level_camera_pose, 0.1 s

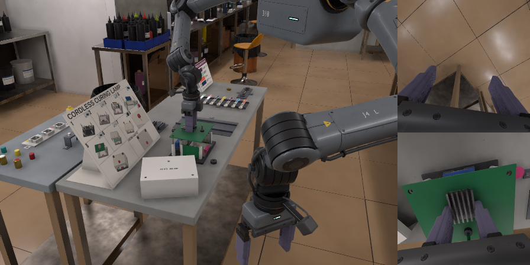R -30 581 1238, 0 100 1, 32 -1 95, 39. L 137 527 516, 0 100 0, -91 0 -41, 94. Base. Camera 693, 0 44 90, 100 0 0
R493645560500600501532499595039 L534632379500600500409500459094 B500500500

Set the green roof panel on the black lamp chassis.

R493646560500600501532499595000
